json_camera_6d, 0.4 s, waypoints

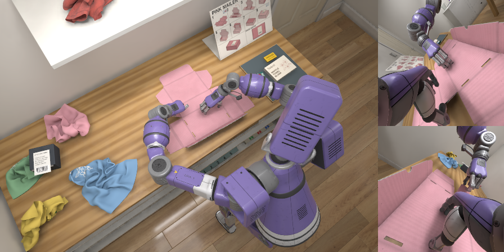R 125 -92 1542, -3 39 92, -89 40 -20, 70, tips 15 2 124, 21 88 125, 4 87 125, -12 90 122. L -63 -74 1485, -9 10 99, -86 50 -13, 29, tips 15 -17 106, 16 -79 108, 6 -44 74, -10 -40 66. Base. Camera 2212, 2 -40 -92
{"right": {"position": [0.125, -0.092, 1.542], "rotation": [0.450, 0.827, -0.338, -0.893, 0.405, -0.198], "gripper": 0.070, "thumb": [0.015, 0.002, 0.124], "index": [0.021, 0.088, 0.125], "middle": [0.004, 0.087, 0.125], "ring": [-0.012, 0.090, 0.122]}, "left": {"position": [-0.063, -0.074, 1.485], "rotation": [0.507, 0.861, -0.038, -0.857, 0.499, -0.128], "gripper": 0.029, "thumb": [0.015, -0.017, 0.106], "index": [0.016, -0.079, 0.108], "middle": [0.006, -0.044, 0.074], "ring": [-0.010, -0.040, 0.066]}, "base": [0.000, 0.000, 0.000]}

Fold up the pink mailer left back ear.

{"right": {"position": [0.129, -0.084, 1.557], "rotation": [0.456, 0.819, -0.347, -0.890, 0.411, -0.199], "gripper": 0.068, "thumb": [0.015, 0.005, 0.125], "index": [0.021, 0.088, 0.125], "middle": [0.004, 0.089, 0.126], "ring": [-0.012, 0.090, 0.122]}, "left": {"position": [-0.060, -0.077, 1.490], "rotation": [0.504, 0.862, -0.043, -0.860, 0.497, -0.119], "gripper": 0.029, "thumb": [0.016, -0.017, 0.106], "index": [0.016, -0.079, 0.108], "middle": [0.006, -0.044, 0.075], "ring": [-0.010, -0.040, 0.066]}, "base": [0.000, 0.000, 0.000]}
